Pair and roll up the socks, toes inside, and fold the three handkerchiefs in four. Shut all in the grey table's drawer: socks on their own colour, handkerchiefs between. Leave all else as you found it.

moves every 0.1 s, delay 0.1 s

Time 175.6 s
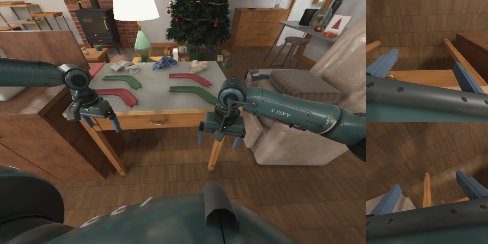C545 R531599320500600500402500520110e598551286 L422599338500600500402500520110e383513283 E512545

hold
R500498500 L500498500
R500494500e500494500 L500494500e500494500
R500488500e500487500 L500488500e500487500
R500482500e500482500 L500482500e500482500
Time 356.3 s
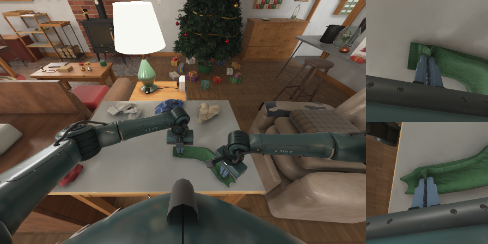C545 R542637309500600500446500584003e610559286 L498637336501600500600499498005e432572301 E500545

R502501497 L496500500
R503501496 L494500500
R503500495 L494500500
R503500495 L495500500
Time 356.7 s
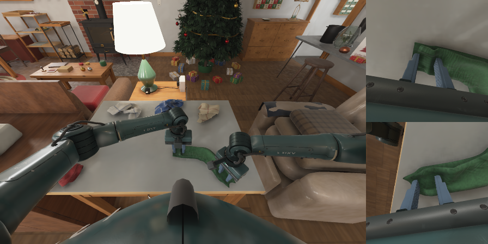C545 R544637307500600500446500584031e611558285 L495637336501600500600499498031e430572301 E500545

R503501496 L496500500
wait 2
R500500500
hold
R500496500 L500496500
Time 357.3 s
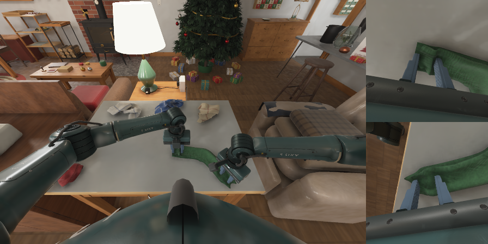C545 R544637306500600500446500584031e612558284 L494637336501600500600499498031e429572301 E500545

R500492500 L500491500
R500486500 L500484500
R500482501 L500479500
R500479501 L500476500
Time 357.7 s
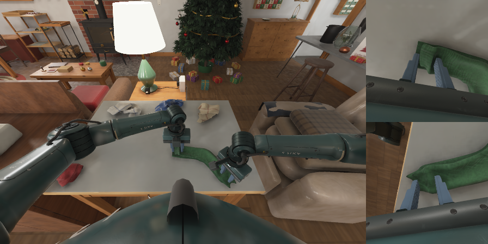C545 R544633306500600500446500584031e613557284 L494633336500600500600500498031e428570301 E500545

R500479500e503488501 L500477500
R499482500e503489501 L500480500
R500487500e501492501 L500484500
R500493500 L500492500
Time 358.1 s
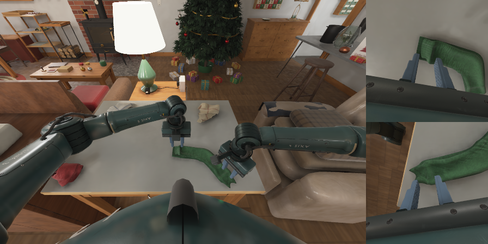C545 R544624306500600500446500584031e614552285 L494623336501600500600499498031e427566303 E500545

hold
hold
R501506502500500500511
R502513503
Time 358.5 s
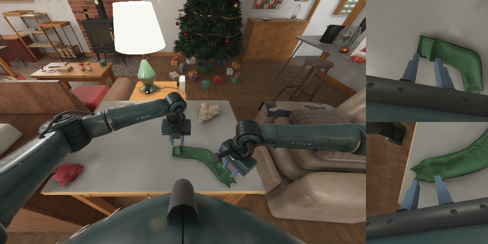C545 R544623306500600500446500584031e614551285 L494621336500600500600500498031e426565303 E500545

R503518504 L501500500
R504519504
R503517504
R502514503
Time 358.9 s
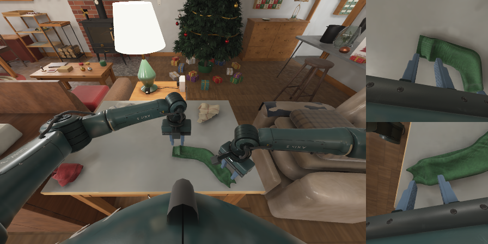C545 R545630308500600500446500584042e613554284 L494621336500600500600500498031e427565303 E500545

R501511501
R501508500
R500506500
R500505500
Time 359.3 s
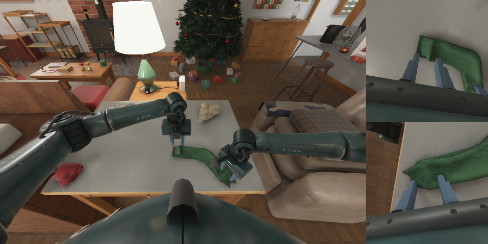C545 R546635309500600500446500584042e613557284 L494621336500600500600500498031e427565303 E500545

R500504500
R500504500
R500503500
R500503500
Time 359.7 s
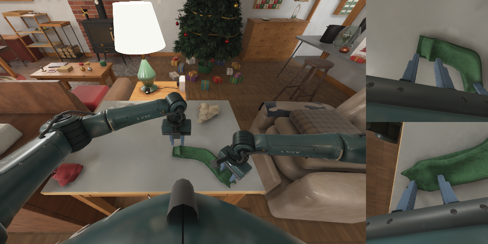C545 R546637309500600500446500584042e612557284 L494621336500600500600500498031e427565303 E500545

hold
hold
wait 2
R500501499500500500493
hold
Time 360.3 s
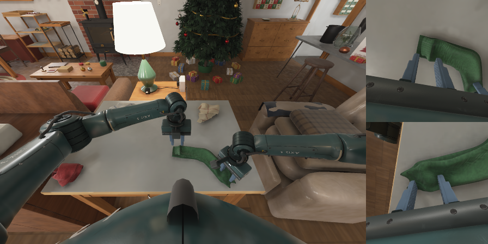C545 R546637309500600501446499584038e612557284 L494621336500600500600500498031e427565303 E500545

R500502500499500500493
R501501500499500500493
R501501499500500500493
R501502499500500500493
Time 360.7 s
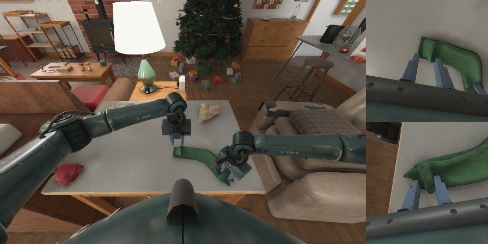C545 R546637309500600500446500584025e612557284 L494621336500600500600500498031e427565303 E500545

R501501499499500499493
R501501500499500499493
R500502500500500500493
R500501499500500500494
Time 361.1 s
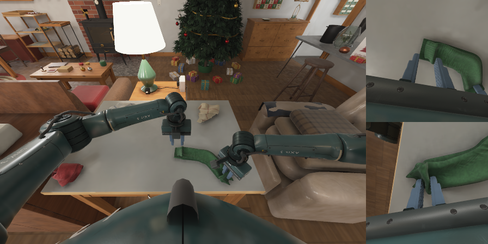C545 R546637309500600500446500584012e612557284 L494621336500600500600500498031e427565303 E500545

R501501499500500500496
R501502500500500500497
hold
hold
R501501500499500500497
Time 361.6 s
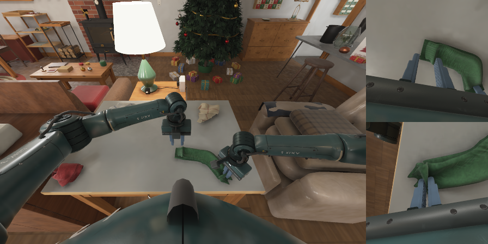C545 R546637309500600501446499584006e613558284 L494621336500600500600500498031e427565303 E500545

R501501499499500500504
hold
R500502500500500499500
hold
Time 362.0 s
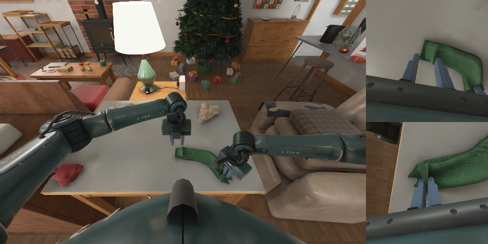C545 R546637309499600500446500584006e613557284 L494621336500600500600500498031e427565303 E500545

hold
hold
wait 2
R500501500 L500499501501501500511
R499497502 L500497501503502499500
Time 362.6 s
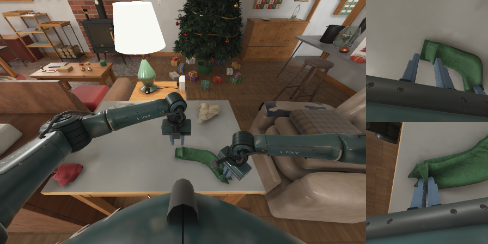C545 R546637309500600500446500584006e612558284 L494621336500600500600500498032e427565303 E500545

R498493504 L501494501505503497500
R497489506 L501491502507504495500
R496486507 L502489502508505495500
R495484508 L502489502509505495500
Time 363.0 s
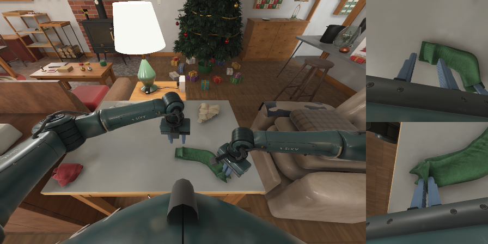C545 R545633311500600500446500584006e612556285 L495618337506599508600495492042e423565302 E500545

R495483509 L502488502510505494500
R495483509 L502487502510506493500
R495482510 L502487502511507493500
R495482510 L502486503512507493500
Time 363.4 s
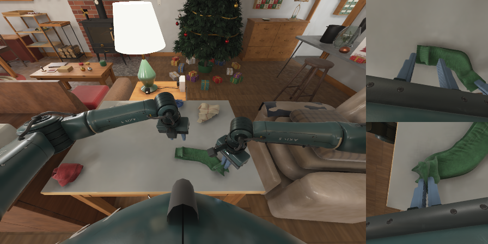C545 R543626314500600500446500584006e611554287 L496613338516596522598488482042e417564301 E500545

R494482510 L502485503512507493500
R494482511 L502484503512508492500
R494483513500501500500 L503484503513508492500
R493482515 L503484504514508492500
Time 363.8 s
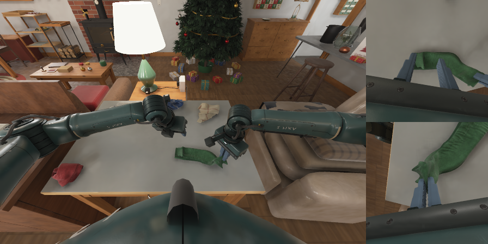C545 R540618319500600500446500584006e609551290 L497606339530588537593481468042e409564297 E500545

R493481516500501500500 L503484503514508491500
R493480518500502500500 L502483503513508491500
R493481519500502500500e489489510 L502483503513508491500
R492481519501502500500 L503483503514508492500
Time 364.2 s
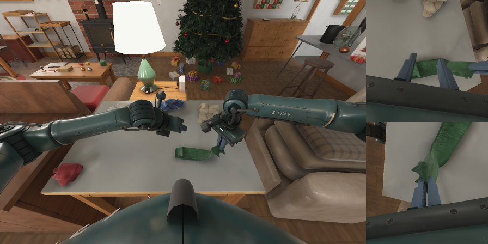C545 R537610326500600500448500585006e605547294 L498598340546574549586478453042e402564293 E500545

R492480520501502500500 L503483503514508492500
R492480519500502500500 L503483503514508491500
R492480519500503500500 L502483504514508491500
R492480519 L502484503514508492500
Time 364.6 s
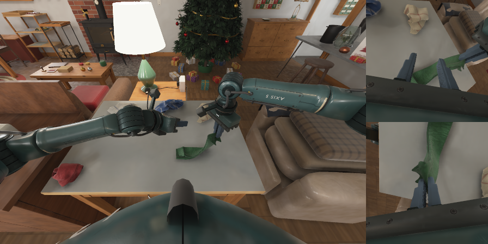C545 R534601335500600500451500587006e600543298 L499591341561556556576479439042e395566287 E500545

R492479519500501500500 L502484503513508492500
R493481517500501500500 L502484503513508492500
R493481516 L502484503513507492500
R493480515 L503486502512507492500
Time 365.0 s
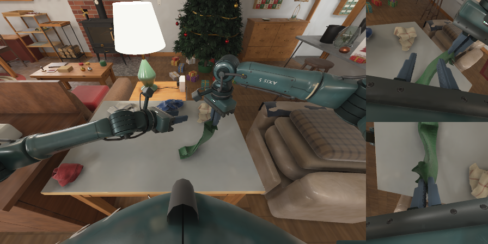C545 R530592342500600500453500588006e594539301 L500584342573536558566484426042e391567282 E500545

R492480515 L502486503511507493500e497507493
R492480514 L502487503511507494500e499508494
R492479514 L502488502510506494500e500507495
R492478514 L502488502509505494500e499504496
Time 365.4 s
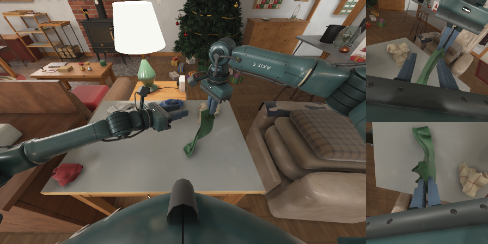C545 R526582349500600500453500588006e587534305 L501577344583517554555492417042e390570278 E500545

R492480513 L502489502508505494500e500502499
R493481512 L502491502508505495500
R493483511 L502492501507504496500
R495486509501501499500 L501493501506503497500
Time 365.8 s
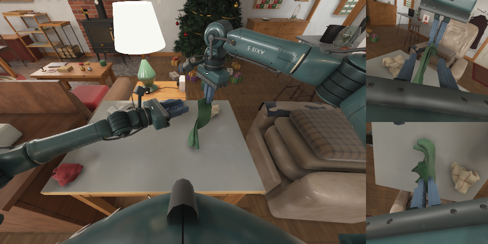C545 R524574354500600500453500588006e582531306 L502573344587506550550497413042e390570278 E500545

R496490506 L500494501504503497500
R498494503500500500500 L500497501502502498500
hold
hold
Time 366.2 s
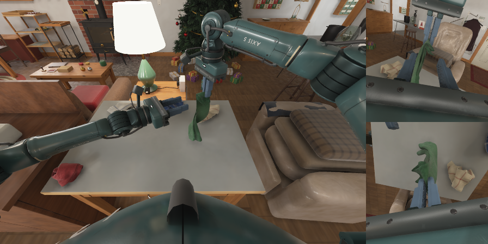C545 R522571356500600500453500588006e578528307 L502571345588500547547500412042e389568279 E500545

hold
hold
hold
hold
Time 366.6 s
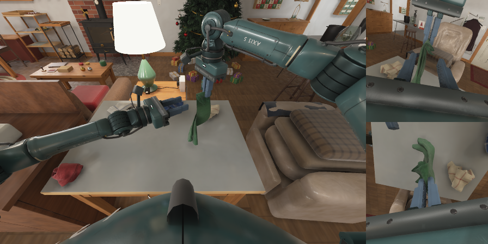C545 R522571356500600500453500588006e578528307 L502571345588500547547500412042e389568279 E500545

hold
L500500500498500499500
L500500500496500498500
L500500500494499497500
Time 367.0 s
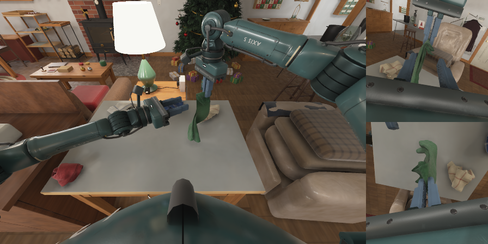C545 R522571356500600500453500588006e578528307 L502571345588500547547496412042e389568279 E500545

L500500500492499496500
L500500499491500495500
L500500500490500494500
L500500500487500493500
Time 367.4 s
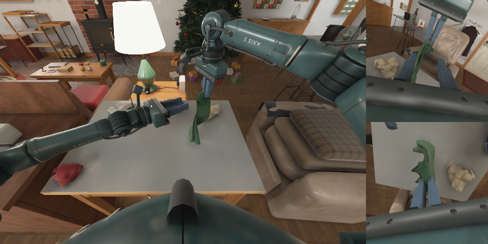C545 R522571356500600500453500588006e578528307 L502571344588500547547484413042e390569279 E500545

L500500500486500492500
L500500500485500492500
L500500500483500491500
L500500500481500490500
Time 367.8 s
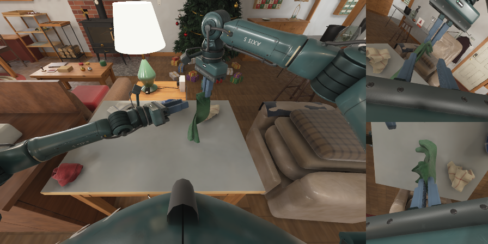C545 R522571356500600500453500588006e578528307 L502571344588500547542456421042e389569279 E500545

L500500500480500489500
L500500501479500488500
L500500501478499488500
L500500500476499488500
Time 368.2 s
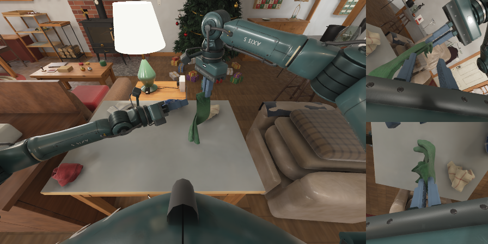C545 R522571356500600500453500588006e578528307 L502571345588500547534430437042e389568279 E500545

L500500499475500487500
L500500500474500485500
L500500501473500485500
L500500500471500485500
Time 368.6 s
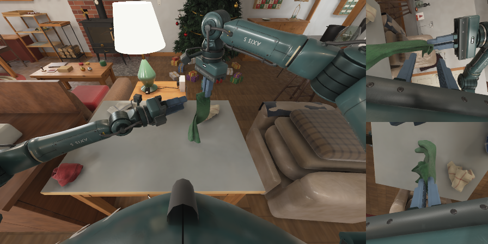C545 R522571356500600500453500588006e578528307 L502571345588500547516406469042e390570279 E500545

L499500500471500484500e500499498
L500500499470500483500
L500500500469500483500
L500500500468500483500e500500499
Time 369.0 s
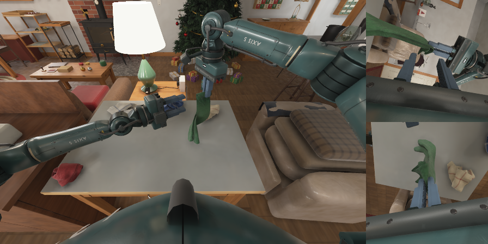C545 R522571356500600500453500588006e578528307 L502571345588500547492401514042e390569279 E500545

L500501500468500483500
L500500500467500482500
L501500500467500482500
L500500501466499482500
